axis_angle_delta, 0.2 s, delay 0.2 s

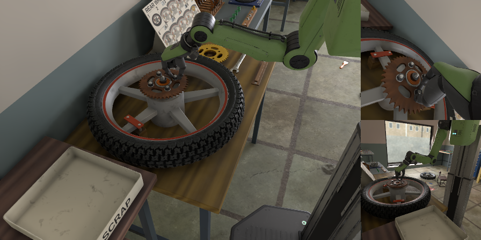R 505 -261 175, -2 -13 -99, 99 -14 0, 7, tips 17 32 124, 15 63 125, 6 45 63, -10 43 56. Base. Camera 272 550 777, 19 -69 -70, -97 -22 -6

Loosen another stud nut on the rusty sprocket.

position: 0.7 -0.1 0.1; rotation: 0.50 -0.09 -0.86 2.1; gripper: 3.5; thumb: -0.2 -2.2 -0.1; index: 0.0 1.6 0.1; middle: 0.0 -0.1 0.6; ring: 0.0 -0.1 0.5
